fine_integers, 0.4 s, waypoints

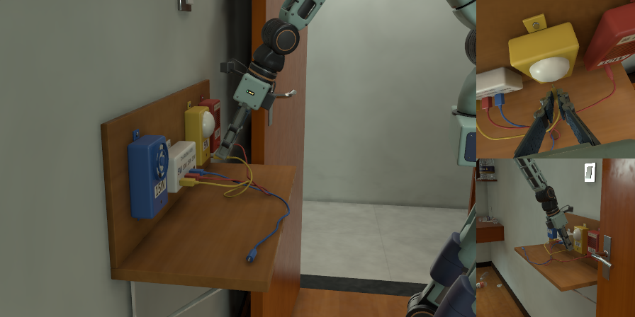R 589 124 95, 43 6 -90, 14 -99 0, 11. Camera 204 1205 368, 30 -92 -25, -95 -31 0
58934,12422,9500,-30243,-2167,-6998,1058

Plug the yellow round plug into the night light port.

59386,11926,9619,-30239,-2181,-7000,0
